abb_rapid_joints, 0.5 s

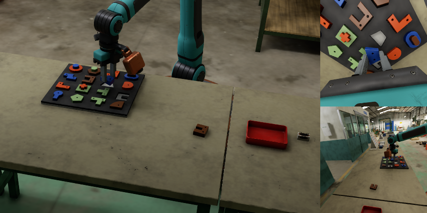R joints 31 3 103 0 74 -83, 592 -321 74, 0 0 -100, -78 62 0, 33. Camera 2238 -70 1040, -84 -2 -55, -7 100 6
MoveAbsJ [31.1,3.3,103.0,0.0,73.7,-82.8], vmax, fine, tool0;
g_MoveTo 32.8;

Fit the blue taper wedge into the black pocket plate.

MoveAbsJ [33.9,1.1,107.9,-0.3,71.4,-115.6], vmax, fine, tool0;
g_MoveTo 23.1;
